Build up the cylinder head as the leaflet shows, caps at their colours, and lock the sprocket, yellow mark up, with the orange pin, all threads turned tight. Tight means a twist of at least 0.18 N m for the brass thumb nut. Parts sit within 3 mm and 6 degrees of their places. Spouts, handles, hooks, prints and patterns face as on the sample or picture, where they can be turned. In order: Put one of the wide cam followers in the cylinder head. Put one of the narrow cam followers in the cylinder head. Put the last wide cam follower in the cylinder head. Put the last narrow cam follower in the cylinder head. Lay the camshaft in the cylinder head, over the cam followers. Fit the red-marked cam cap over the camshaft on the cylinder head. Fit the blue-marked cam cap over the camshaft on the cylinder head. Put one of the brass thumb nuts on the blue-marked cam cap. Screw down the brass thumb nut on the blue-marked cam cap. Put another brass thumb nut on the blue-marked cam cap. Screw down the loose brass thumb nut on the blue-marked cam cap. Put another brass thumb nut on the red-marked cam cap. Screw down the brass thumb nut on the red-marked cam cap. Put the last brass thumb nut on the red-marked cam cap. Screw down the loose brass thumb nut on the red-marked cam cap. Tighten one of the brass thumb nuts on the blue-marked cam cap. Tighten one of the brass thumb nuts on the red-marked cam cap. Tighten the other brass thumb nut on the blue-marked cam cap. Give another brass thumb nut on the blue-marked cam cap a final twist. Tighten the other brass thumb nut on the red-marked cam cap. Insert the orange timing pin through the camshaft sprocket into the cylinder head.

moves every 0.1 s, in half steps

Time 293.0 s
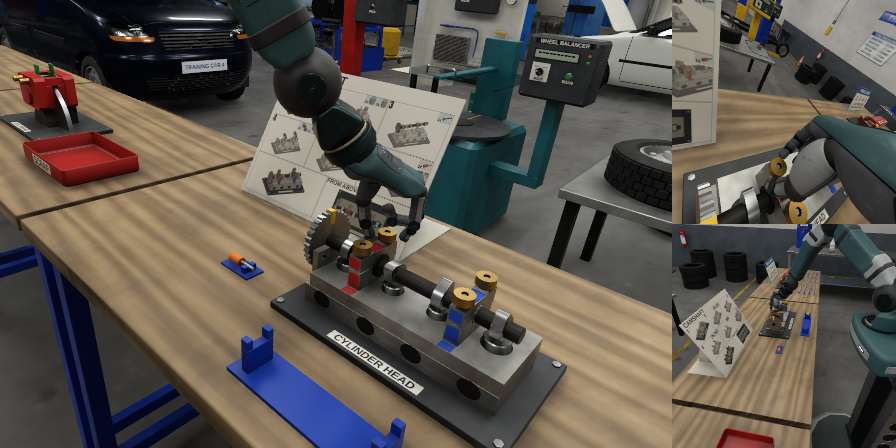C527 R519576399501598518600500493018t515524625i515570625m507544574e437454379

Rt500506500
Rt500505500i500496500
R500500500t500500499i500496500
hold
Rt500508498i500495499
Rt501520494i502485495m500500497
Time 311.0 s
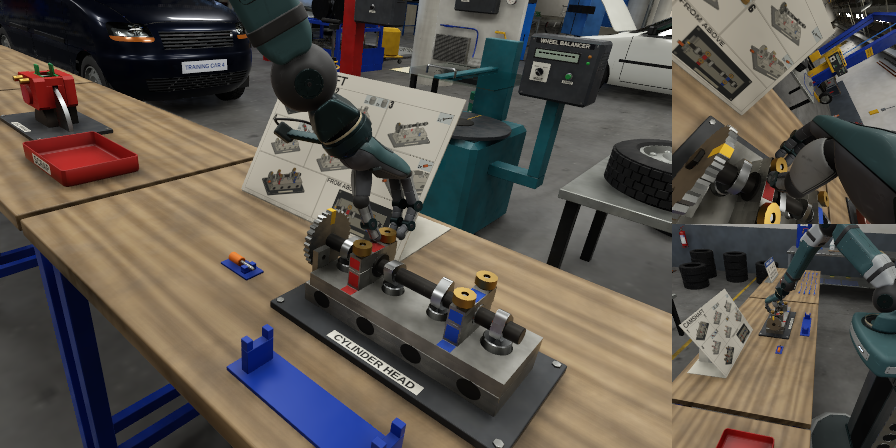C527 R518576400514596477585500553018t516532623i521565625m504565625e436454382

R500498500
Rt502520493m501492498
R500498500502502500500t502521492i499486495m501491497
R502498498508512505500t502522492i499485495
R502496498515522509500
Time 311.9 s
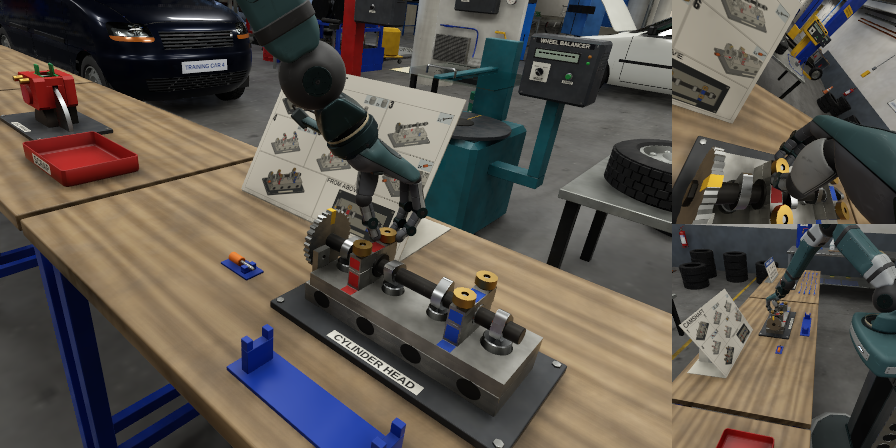C527 R518576401503600492595500530016t511532623i521563625m504564625e437454381

R503496492522532505500t508528489
R503498492522530503500
R501498490522530501500t511528488
R501498490522532501500
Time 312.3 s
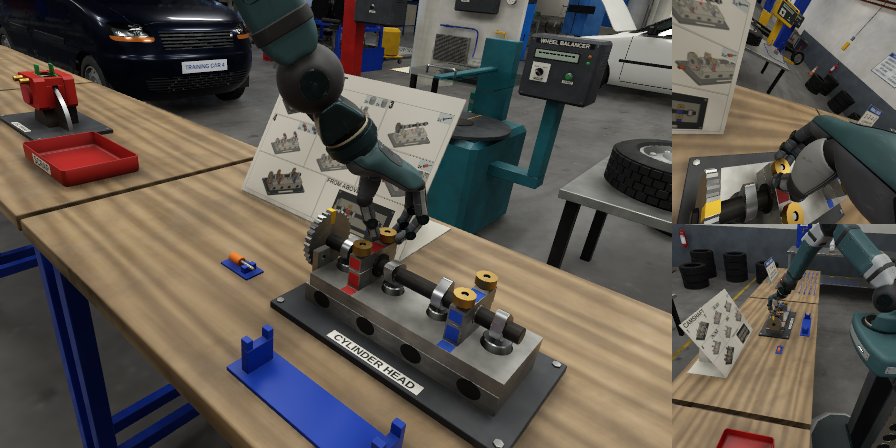C527 R518576401500600508600499508016t509532623i521563625m504564625e437454380

R501498492522532501500t513528488
R499498492522530499500
R499498492524530498500
R499500492522528497500t515528489
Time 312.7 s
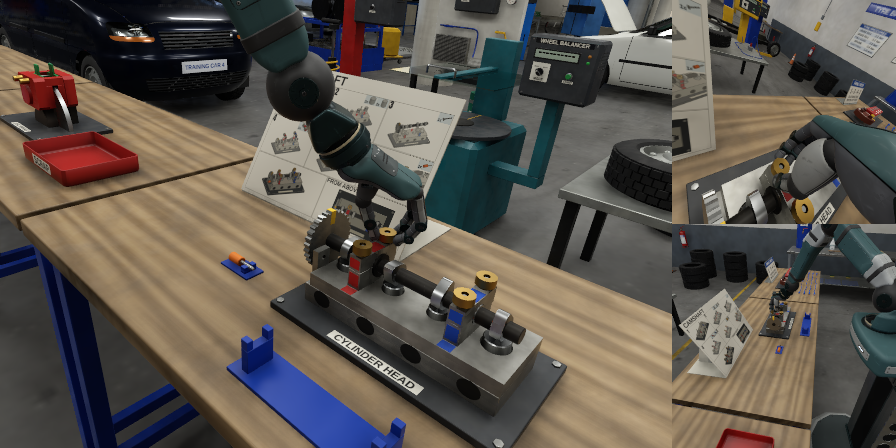C527 R518576400505596526599500484016t508533623i521563625m504565625e437454379

R499498492514518499500
Rt517528488i499483493
hold
Rt518528488
Rt513521492i499487495m500491496
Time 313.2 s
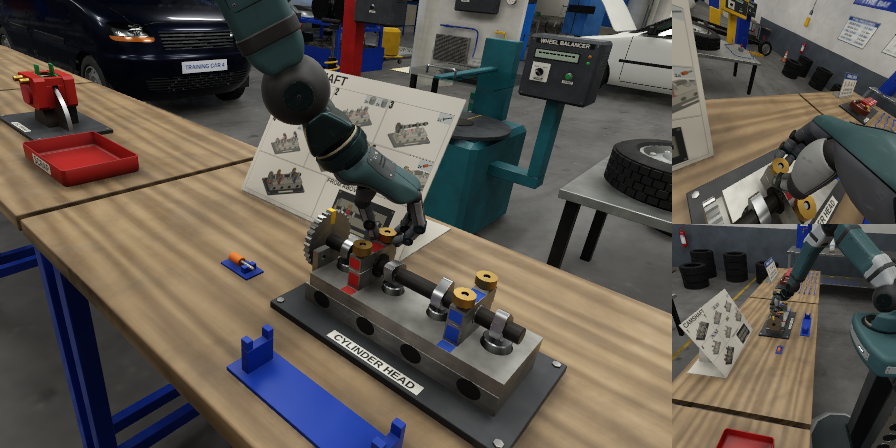C527 R518576400506595529598500479016t508533623i522563625m504565625e437454379

Rt505507498i499495499m500497499
Rt499499500i500501500m500501500
Rt500497500i499503500m500503500
Rt500495500i500505500m500505500
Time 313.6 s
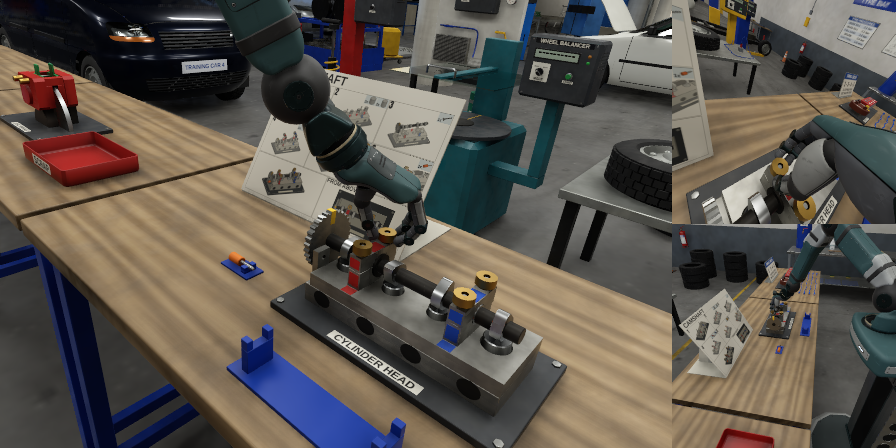C527 R518576400506595529598500479020t507531623i522565625m504567625e437454379

R500500498t505490501i499508500m500508500
Rt506491501i499508500m500504500
Rt506494501i499503500
Rt504498501
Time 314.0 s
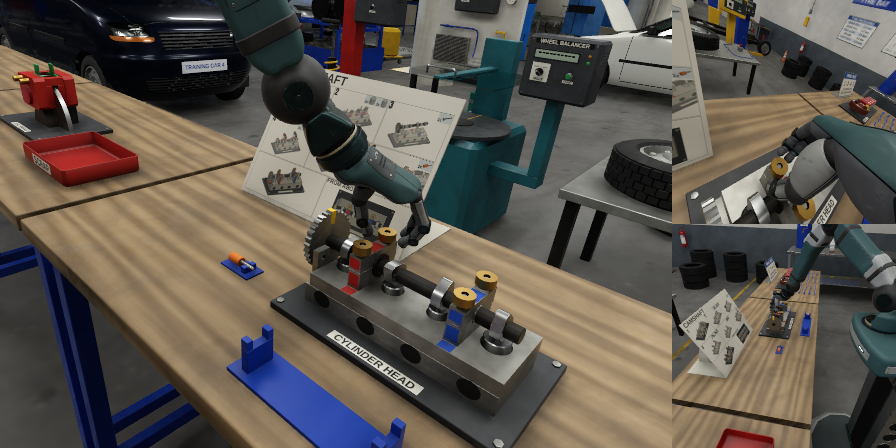C527 R518576400506595530598500478036t514522624i521572625m504572625e437454379

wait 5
R502500500
hold
R500500500
hold
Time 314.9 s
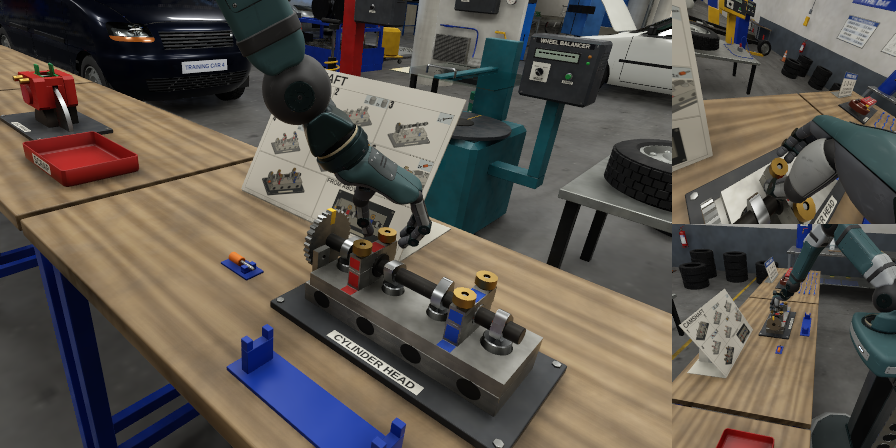C527 R519576400506595530598500478035t515522625i521572625m504572625e437454379

R500496500t500499500i500501500m500501500
R502472498
R507450492496496500500
R521454481486488501500
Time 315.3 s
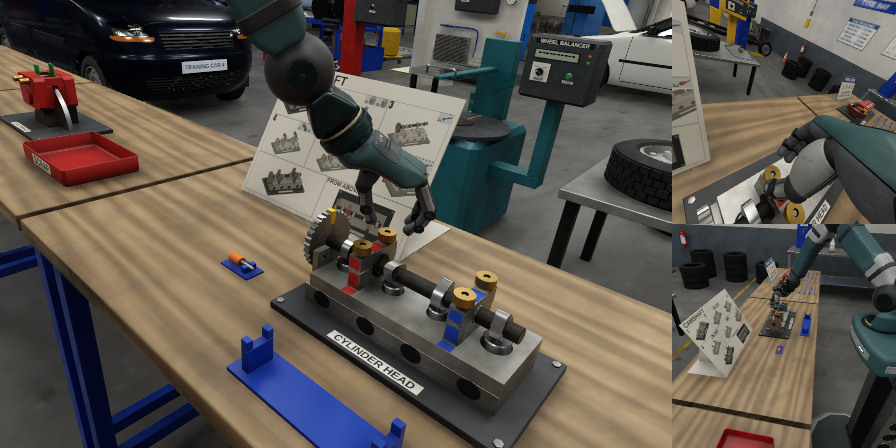C527 R520569399506596527598500480037t515521625i521573625m504573625e434451378

R536470470478478505500
R546486467474474504500
R546494465474474502500
R542496465474474500500
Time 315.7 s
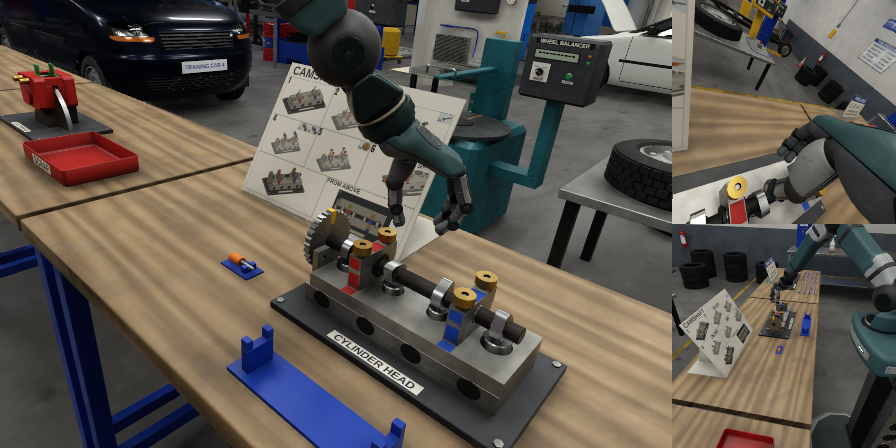C527 R529566391500600509600500499037t515521625i521573625m504573625e436452376

R542498465474472498500
R542502465474472498500
R542506465476472496500
R540508465476474494500
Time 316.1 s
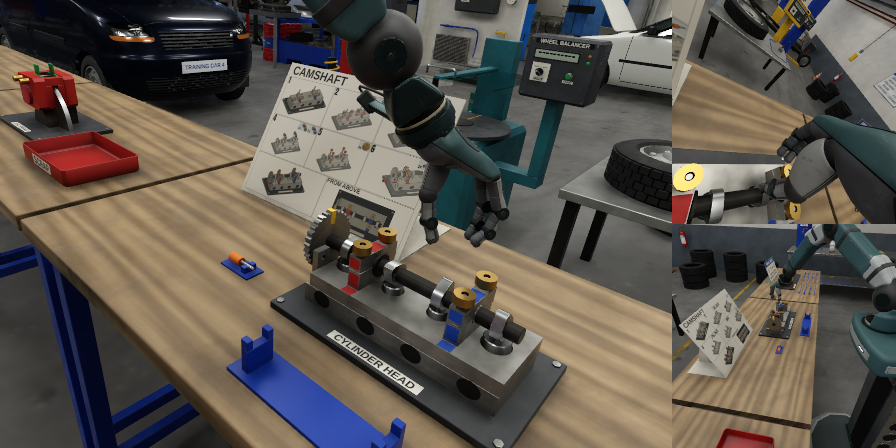C527 R538567383501600491598500520037t515521625i521573625m504573625e440458373

R540512465476474492500
R538520469476474492500
R534530472478476493500
R521536481486486495500
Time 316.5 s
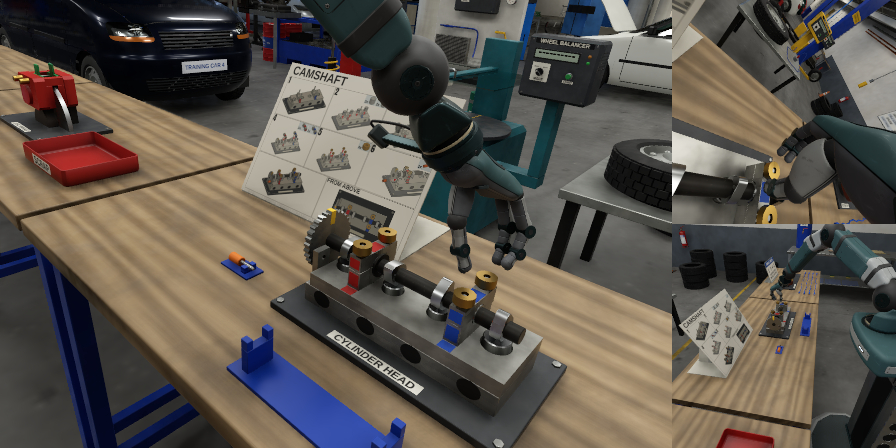C527 R546572376509597476593500537037t515521625i521573625m504573625e445465371

R507536490
R500524498
R500508500500500498500
hold
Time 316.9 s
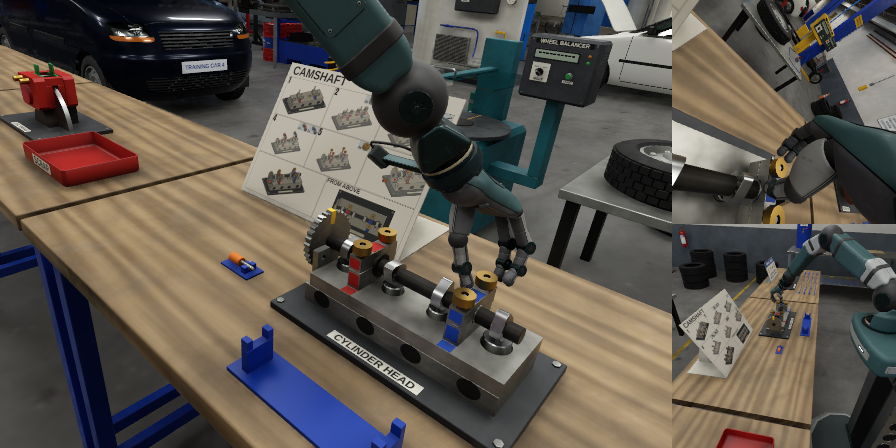C527 R546576375510596475593500538037t515521625i521573625m504573625e447469371

hold
Rt501506500i500495500m500495500
hold
R498498500i500495500m500495500
Rt500505500i500495500m500495500
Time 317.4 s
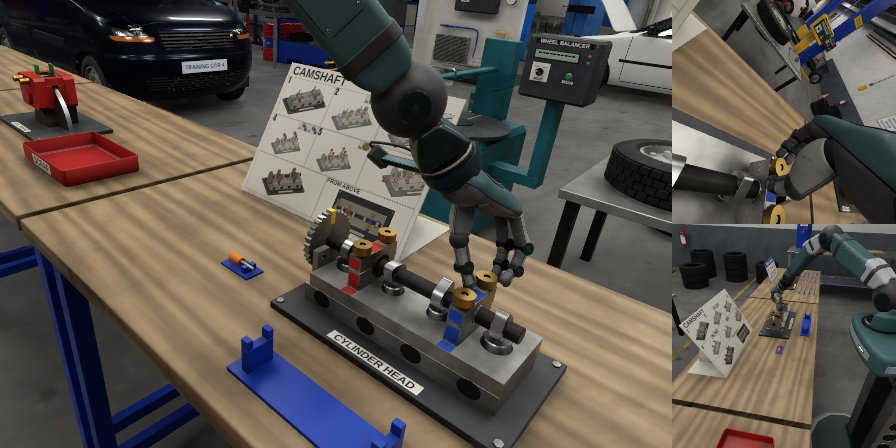C527 R546576375510596475593500538028t515526625i521569625m504569625e447469371

Rt500505500i500495500m500495500
Ri500495500m500495500
Rt500505500i501500500m500495500
R500500500t500505498i500495499m500498499
Rt501517494i500488496m501495497
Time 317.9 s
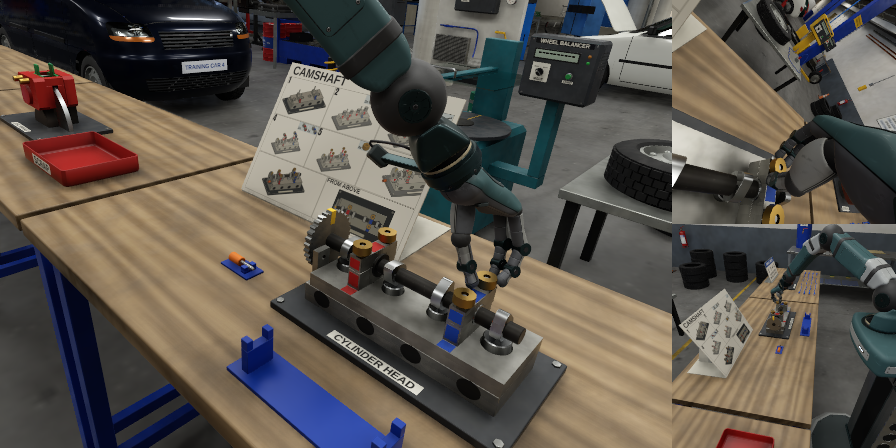C527 R546576375510596475593500538019t515530625i521565626m504564626e447469371

Rt503527489i499481493m501491496
Rt502522492i499485495m501493497
hold
R500500500502502500500t502522492i499485495m500493497
R500498500508512503500t502523492
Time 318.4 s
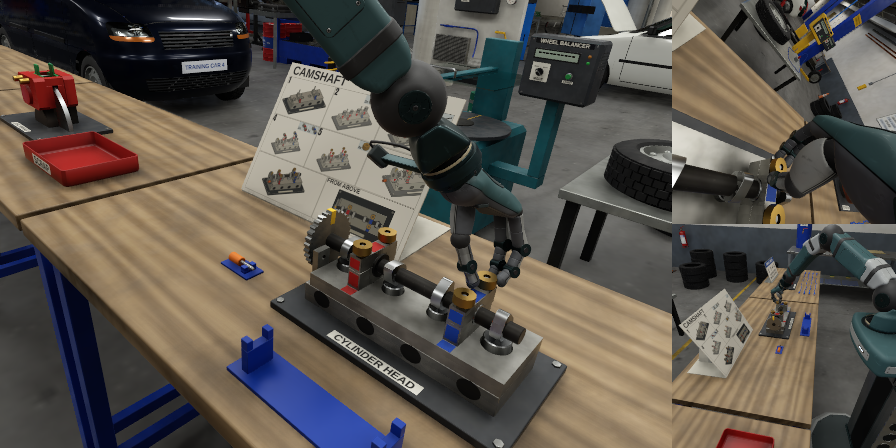C527 R546576375510597476593500536017t515531624i521564625m504563625e447469371

R502498498516522507500i499484494
R502498496522528507500t503524491m500492497
R502498496522530505500
R502498494522530503500t504526490i499484494m501491497
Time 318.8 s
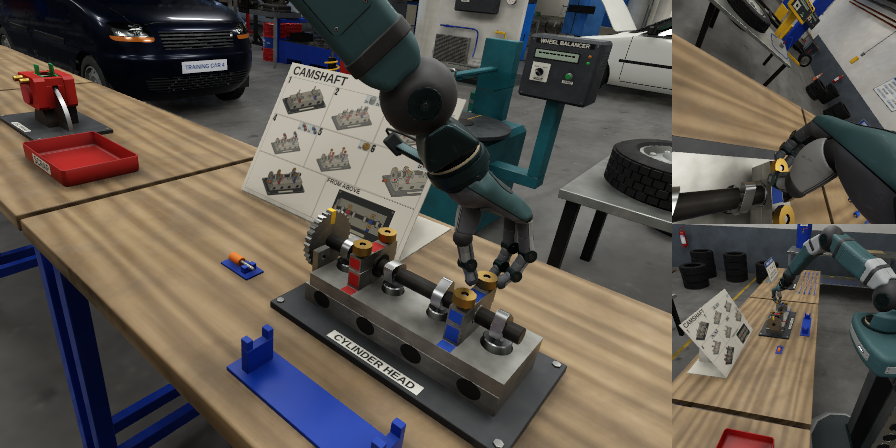C527 R546576376502599490599500517016t515532624i521562625m504563625e447470370

R500498494522530501500t504528488i499482493m501490496
R500498494522532501500t504529488
R501498492522532501500m500489496
R501498492522532500500t506528488
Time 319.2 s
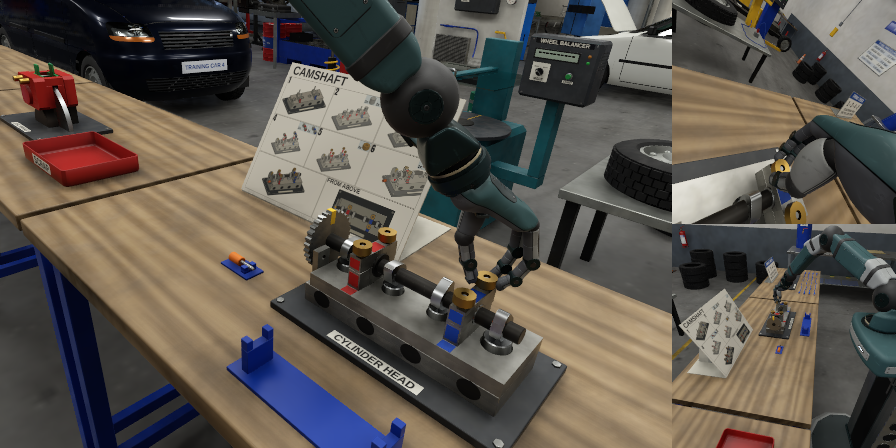C527 R546576376500600506600500494015t512532624i521560624m504564625e447470369

R499498490522530498500
R497498490522530496500
R497500490522532496500
R497500488524532494500t510529488i499485494m501487495
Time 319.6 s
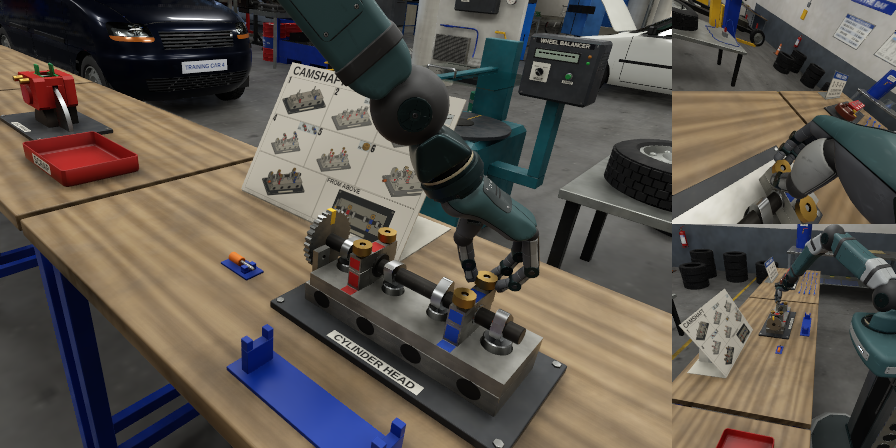C527 R547576376506598521596500473015t511532623i521560624m504566625e447469369

R497500488522528494500
R497500490514518495500
R497500492506508498500
R499500492t513528488m500485494
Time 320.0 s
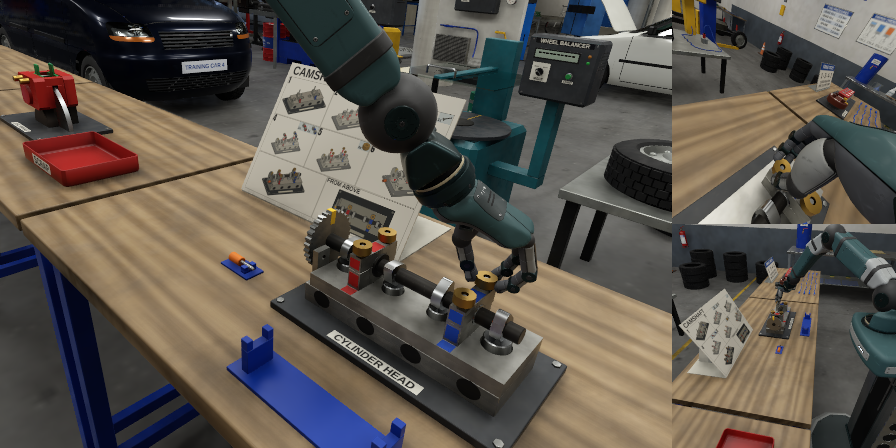C527 R546576376512595528593500463015t510533623i522560625m505566625e446468368

hold
Rt510522492i498489496m499488496
Rt503508498i499496499m500496499
Rt500499500i500501500m500501500
Rt500497500i500503500m501504500
Rt500495500i500505500m501505500
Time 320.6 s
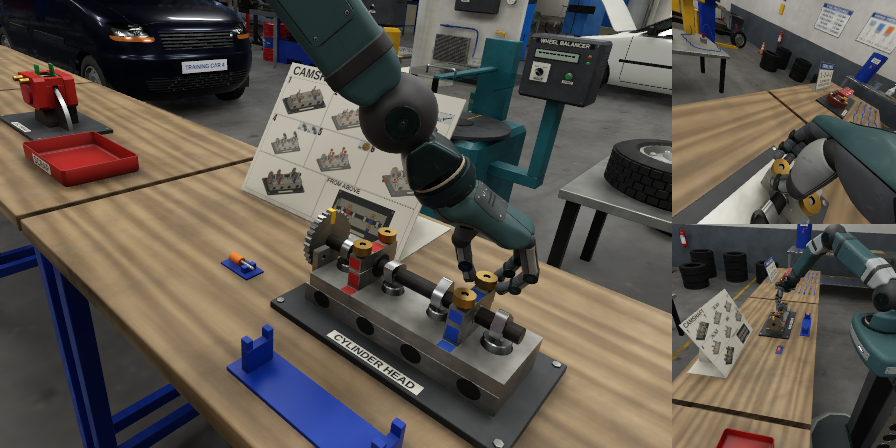C527 R546576375512595528593500463020t510530624i523562625m504568625e446468368

Rt503491500i499509500m500508500
Rt504491500i499509499m500503500
Rt504495501i498506500m499500500
Ri499502500
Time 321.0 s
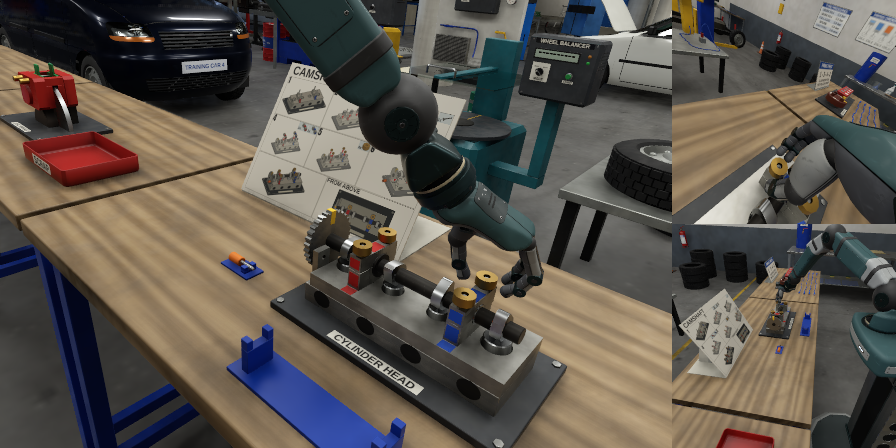C527 R546576375512595528593500462036t514522624i522572625m505573625e446468367

hold
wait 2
R498474498498498500500t501499500i500501500m500501500
R496452496496496502500
R494452494490488505500
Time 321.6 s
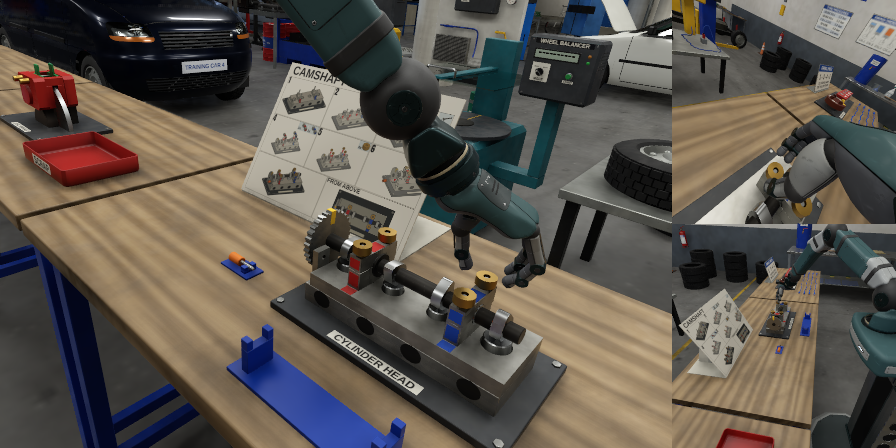C527 R546572374511595528593500463035t515522625i521572625m504572625e445465367

R490468493482478507500
R491480491478472506500
R491484489478472506500
R489488489478472504500
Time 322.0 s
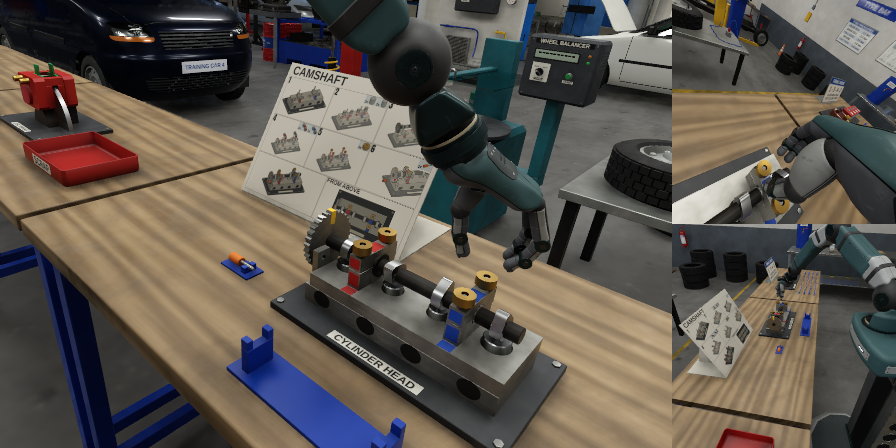C527 R544565372503599514598500481037t515521625i521573625m504573625e443461367

R489490491478472503500
R489492491478472501500
R487496491478472501500
R487500491478472501500
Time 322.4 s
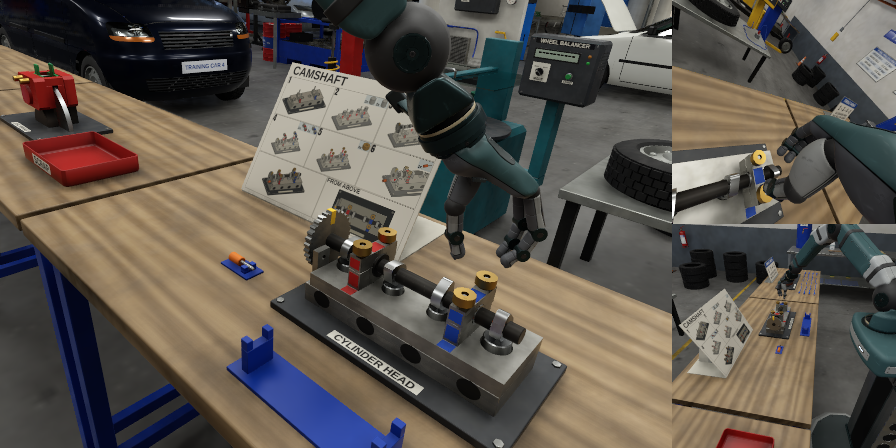C527 R541564370501600500600499500037t515521625i521573625m504573625e441459367

R489502491478472499500
R487508491478472497500
R485516491478472497500
R487532491480474497500
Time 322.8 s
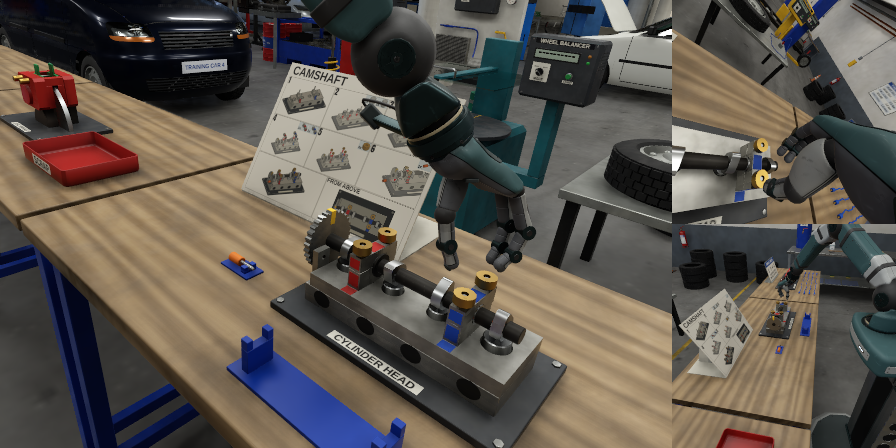C527 R539565367504599484598499521037t515521625i521573625m504573625e440457367

R490546493484480495500
R494548496490488497500
R498540498
R500522500
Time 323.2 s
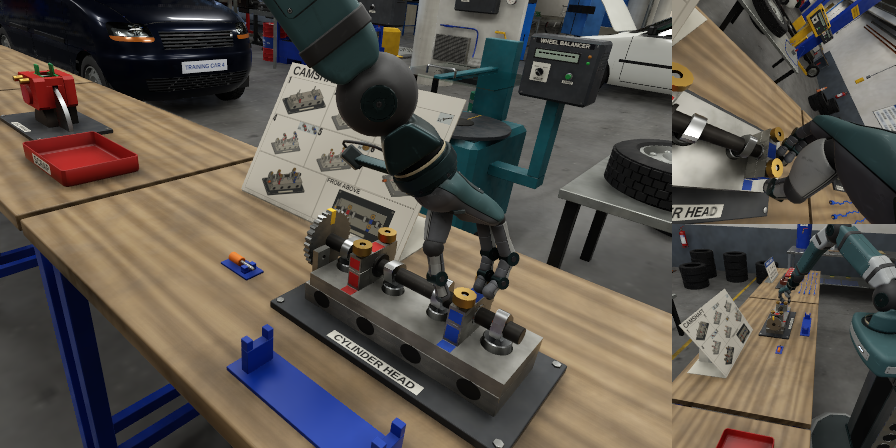C527 R537575365509596474594500533037t515521625i521573625m504573625e443462367

hold
hold
R498502500t500506500i500496501m500495500
Ri500496500
Ri500496500m500495500
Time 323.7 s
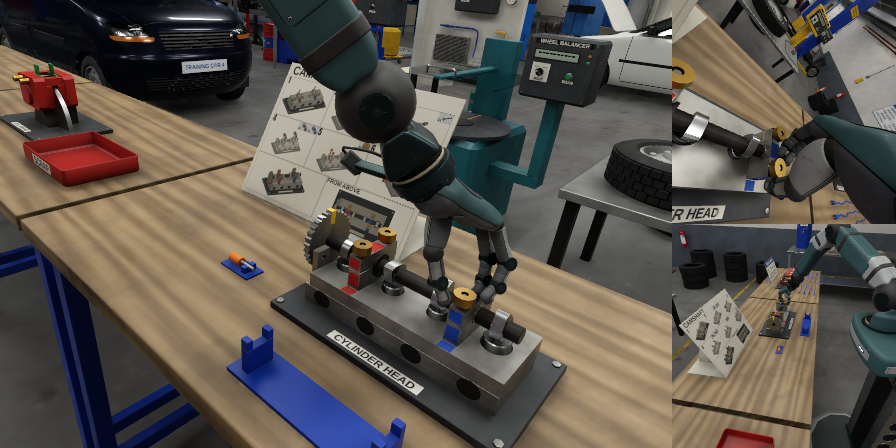C527 R537575365509596474595500533030t515525625i521571626m504569625e443462367

Rt500505500i500494500m500495500
Rt500505500i500495500m500495500
Ri500495500m500495500
Rt500505500i500494500m500497500
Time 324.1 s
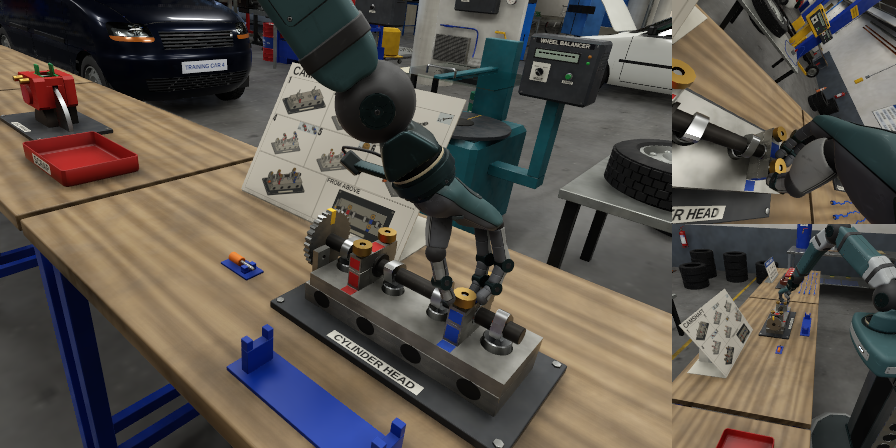C527 R537575365509596474595500533022t516529625i521567626m504565626e443462367

Rt500499500i500494500m500500499
Rt500507498i500495499m500497499
Rt501519494i500489496m500493497
Rt503530488i499482493m501489496
Rt503531487i499481492m501489496
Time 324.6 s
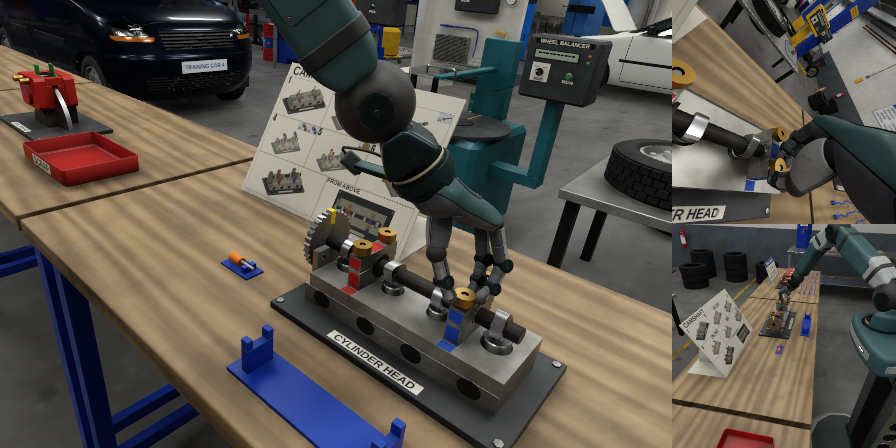C527 R537576366509596475595500533017t515532624i521564625m504563625e443462367

Ri499480492m501489495
hold
R500502498502502500500t504530487i499481493
R500502498510512503500
R502500496518524505500
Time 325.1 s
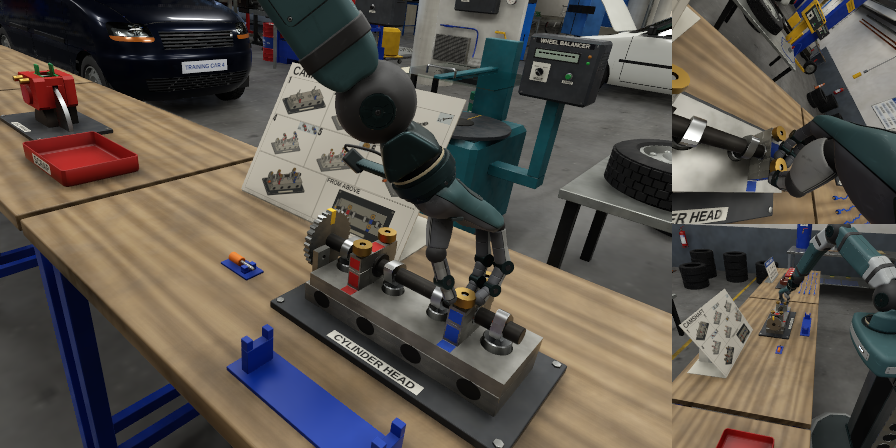C527 R537576366506597479596500527016t514532624i523562625m504564625e443462367

R502500494522528505500
R502500494522530505500
R502500494522530503500
R503500492522530501500t509530487i497483493m500487496
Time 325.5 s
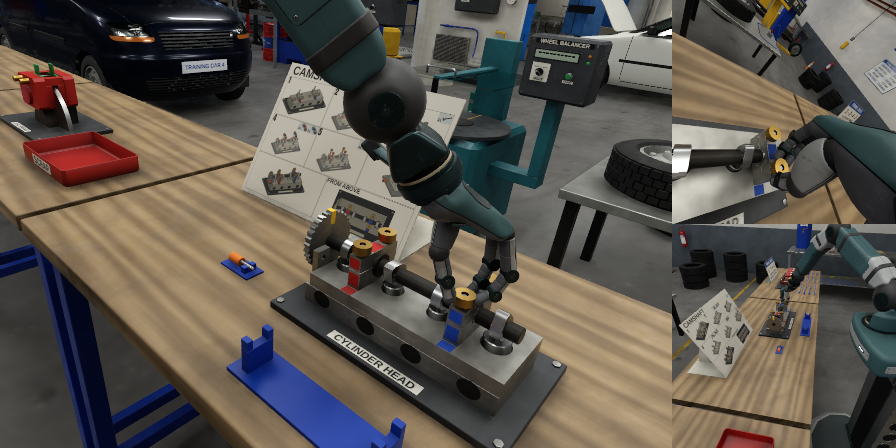C527 R537576366501600492600500508016t511532624i523561625m504564625e444463366

R501500492522532499500
R501500492522532499500
R499500492522532498500t513531487
R499500492522530498500
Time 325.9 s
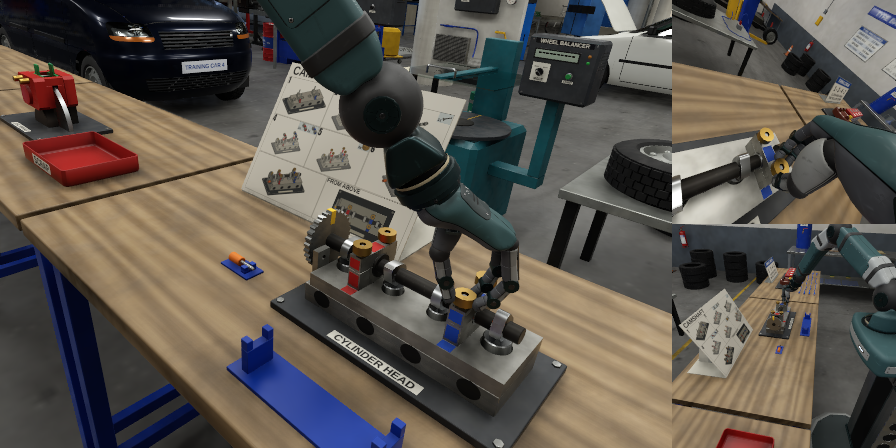C527 R537576366502600510598500483016t509532624i521562625m503564626e444463365

R499500492522530496500
R497500490522530494500
R495502490522530494500
R495502490522528494500
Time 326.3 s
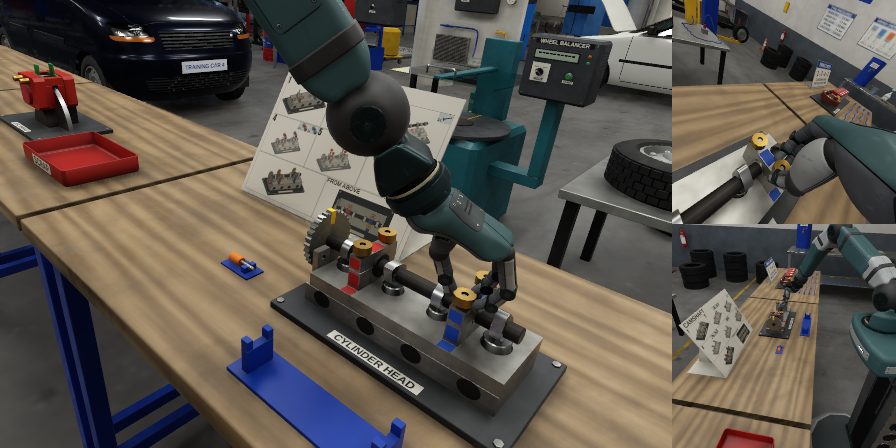C527 R538576366510597524593500463015t515533624i521561625m503565626e443462364

R495500490514520495500t507529487m501485494
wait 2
R497502492t506522492i499488496m501488496
Rt502508498i500496499m500496499
Rt500499500i500501500m500501500
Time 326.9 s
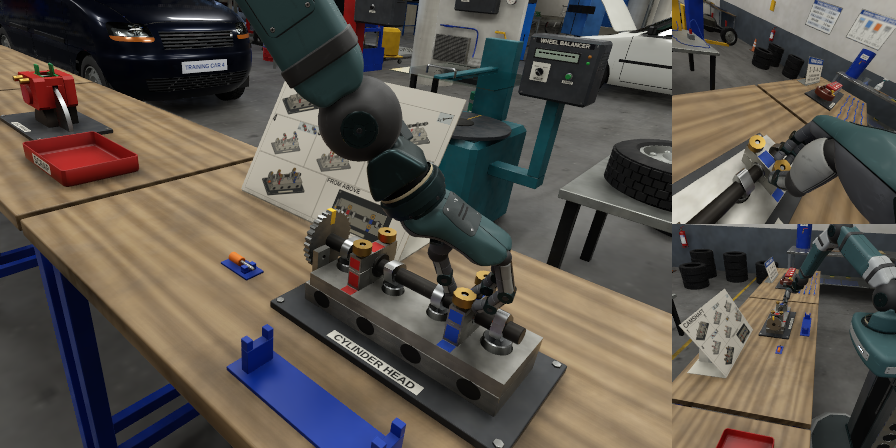C527 R538575366513595527591499458016t514532624i522561625m503566626e443462364

Rt500497500i500503500m500503500
Rt500496500i499505500m500505500
Rt500490500i499509500m500508500
Rt501490500i499510500m500504500
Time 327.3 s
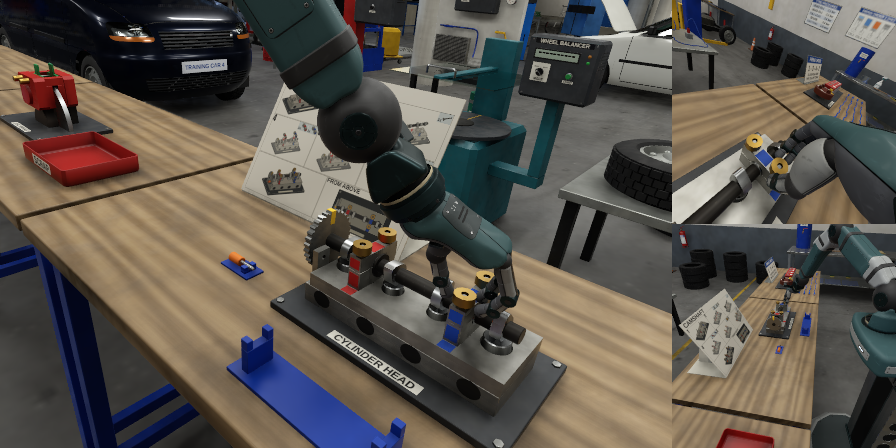C527 R537576365513595528590500457024t514529624i522566625m503570626e443462363

Rt501494500m501501499
R500494500t500497500i500502500m501500499
R498472500498498500500
R494452504496494502500
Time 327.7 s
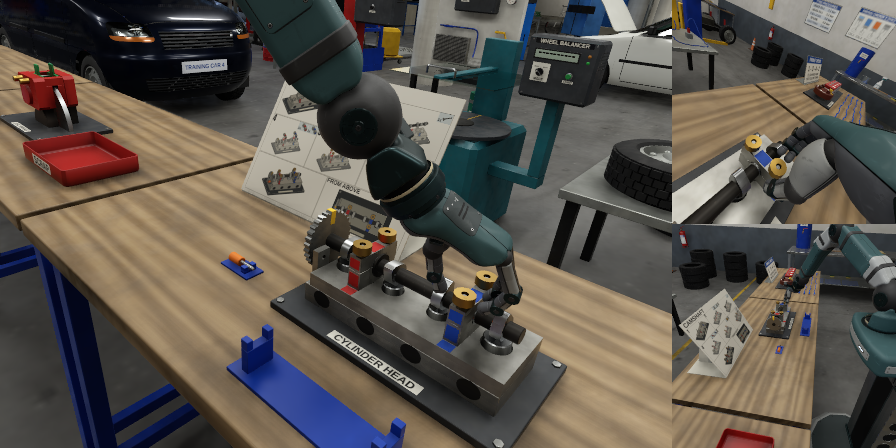C527 R537575365513595527590500457038t515521624i521574625m504573625e442460363

R483456515490484505500
R474472528483476507500
R472486534482470507500
R470490534482468507500
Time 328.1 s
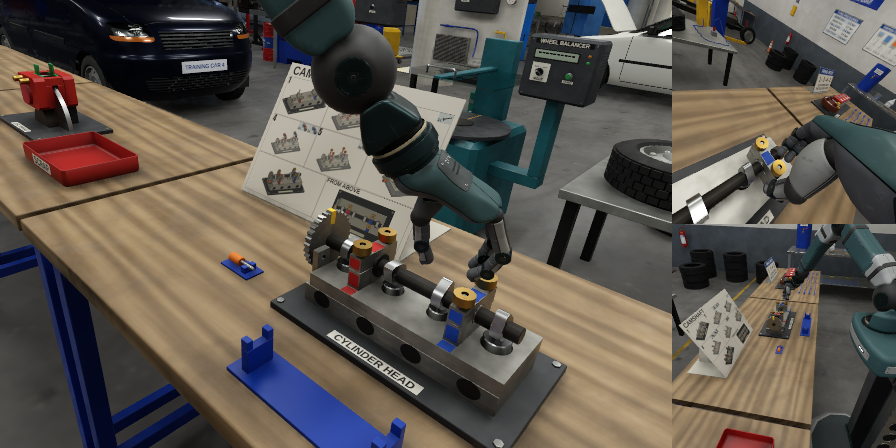C527 R532567369506598519596500472038t515520624i521573625m504573625e438454366

R468494534482468505500
R468496534482468503500
R470498534482468501500
R469500536482468501500
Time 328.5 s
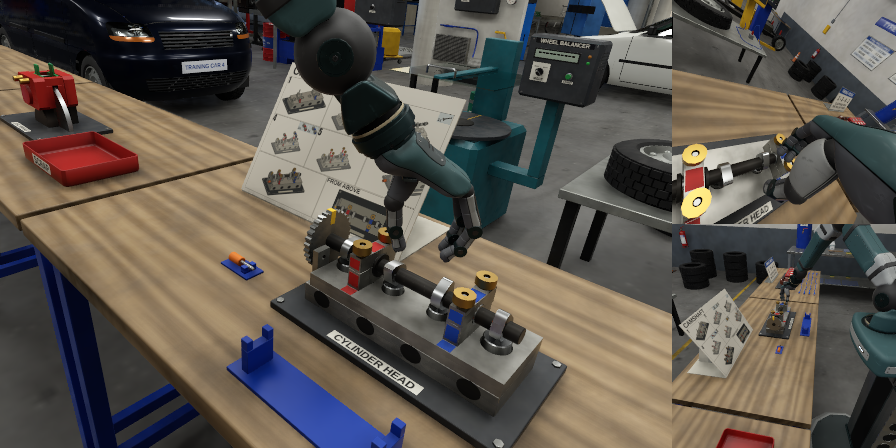C527 R525566375501600505600499495038t515520624i521573625m504573625e435450369

R468502536482468501500
R468504534482468499500
R466506534482468499500
R466506534482468497500
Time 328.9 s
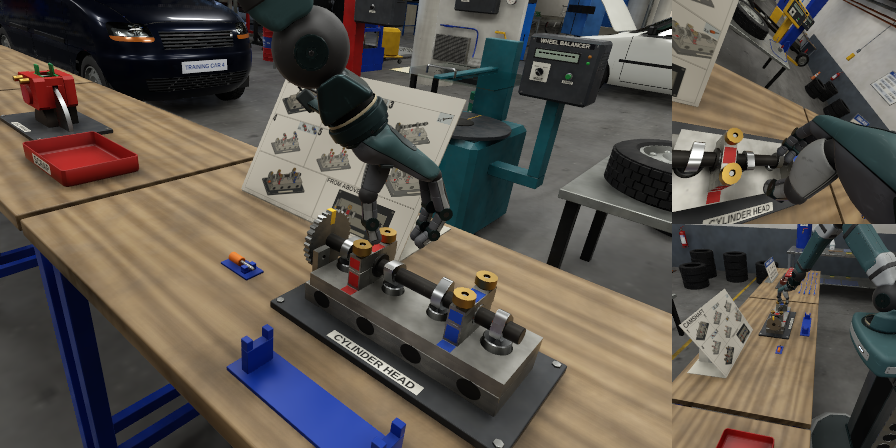C527 R518567382502600491598500519038t515520624i521573625m504573625e432447373

R468508534482468495500
R468512534482468495500
R468520532484470495500
R470528528486474495500
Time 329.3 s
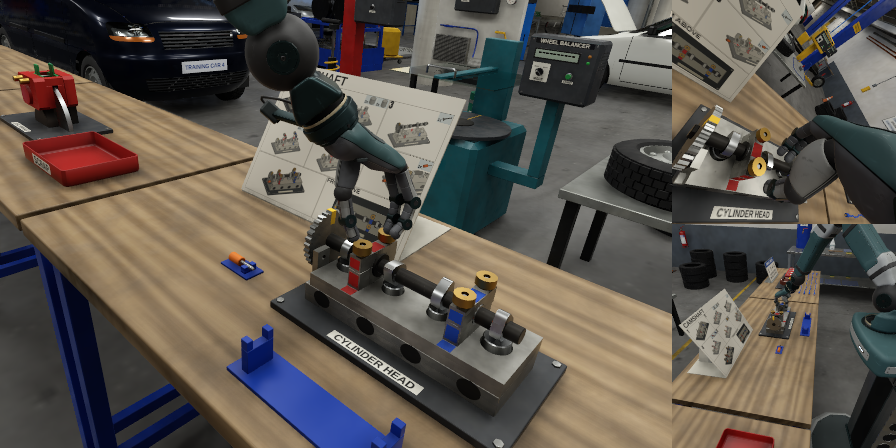C527 R511569388509597480591500541038t515520624i521573625m504573625e430446376

R481534519490484495500
R491534507496492498500
R498524504
R500508502
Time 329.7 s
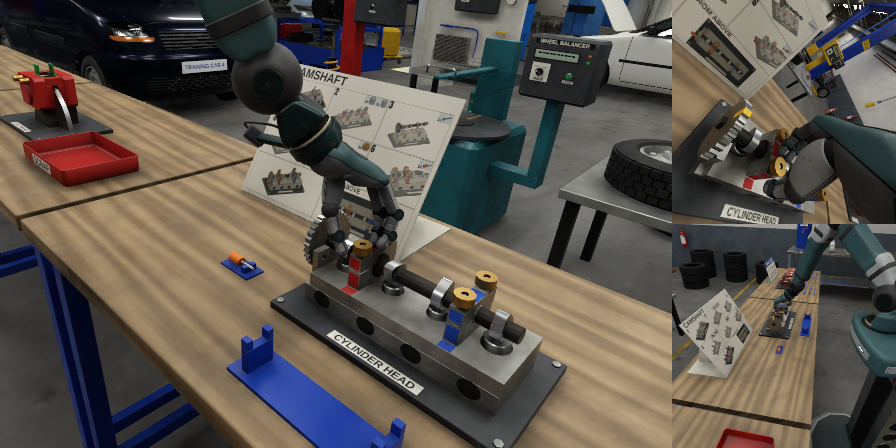C527 R509576390513596476587500549037t515520624i521572625m504573625e433449378

hold
hold
Rt500506500i500496500m500495500
hold
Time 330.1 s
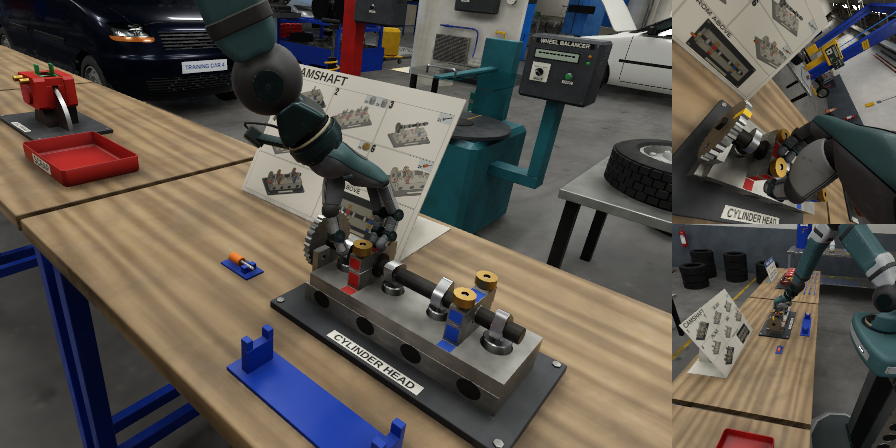C527 R509576390513596476587500549036t515521624i521572625m504573625e433449378

R500502500i500496500m500495500
Rt500505500i500495500m500495500
Rt500504500m500495500
Rt500504500i500495500m500495500
